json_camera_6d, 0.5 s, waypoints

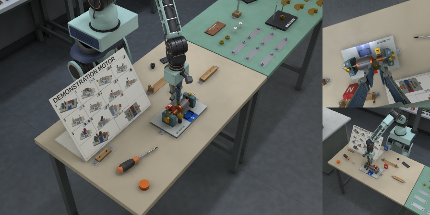R 63 -35 1712, 1 71 70, -63 55 -55, 17. Base. Camera 1301, 0 -71 -71
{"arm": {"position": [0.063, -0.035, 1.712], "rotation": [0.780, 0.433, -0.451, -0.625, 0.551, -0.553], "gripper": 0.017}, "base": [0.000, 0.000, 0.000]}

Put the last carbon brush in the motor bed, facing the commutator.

{"arm": {"position": [0.027, -0.029, 1.726], "rotation": [0.786, 0.436, -0.438, -0.618, 0.556, -0.555], "gripper": 0.000}, "base": [0.000, 0.000, 0.000]}
